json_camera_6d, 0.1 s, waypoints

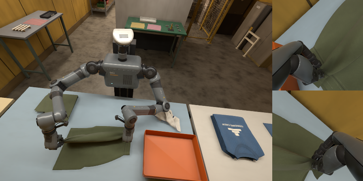R -473 327 777, -6 40 92, -8 91 -40, 2, tips 15 34 124, 24 52 125, 6 53 125, -13 47 121. L -71 332 889, -5 39 92, 9 -91 39, 1, tips 18 -34 124, 24 -51 125, 6 -51 125, -13 -48 121. Base. Camera 959, 8 -67 -74
{"right": {"position": [-0.473, 0.327, 0.777], "rotation": [0.995, 0.100, 0.018, -0.084, 0.913, -0.399], "gripper": 0.002, "thumb": [0.015, 0.034, 0.124], "index": [0.024, 0.052, 0.125], "middle": [0.006, 0.053, 0.125], "ring": [-0.013, 0.047, 0.121]}, "left": {"position": [-0.071, 0.332, 0.889], "rotation": [-0.995, -0.100, -0.012, 0.087, -0.915, 0.395], "gripper": 0.001, "thumb": [0.018, -0.034, 0.124], "index": [0.024, -0.051, 0.125], "middle": [0.006, -0.051, 0.125], "ring": [-0.013, -0.048, 0.121]}, "base": [0.000, 0.000, 0.000]}

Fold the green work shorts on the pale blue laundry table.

{"right": {"position": [-0.475, 0.359, 0.787], "rotation": [0.995, 0.098, 0.016, -0.085, 0.926, -0.369], "gripper": 0.000, "thumb": [0.022, 0.076, 0.102], "index": [0.022, 0.027, 0.112], "middle": [0.006, 0.040, 0.117], "ring": [-0.012, 0.047, 0.121]}, "left": {"position": [-0.072, 0.345, 0.892], "rotation": [-0.995, -0.099, -0.013, 0.090, -0.949, 0.303], "gripper": 0.000, "thumb": [0.023, -0.074, 0.103], "index": [0.022, -0.026, 0.112], "middle": [0.006, -0.039, 0.118], "ring": [-0.013, -0.048, 0.121]}, "base": [0.000, 0.000, 0.000]}
